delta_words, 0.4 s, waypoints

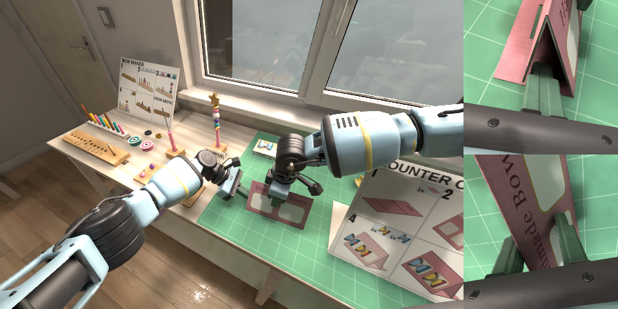R 143 492 317, 2 100 6, -42 6 -90, 32. L 70 537 349, 79 56 -25, -31 1 -95, 0. Base. Camera 1315, 0 69 73, 100 0 0

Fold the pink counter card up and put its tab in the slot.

R right 3 down 5 away 8 tipaway 0 open 6 L left 3 down 15 near 1 tipnear 1 tipleft 2 B500500500
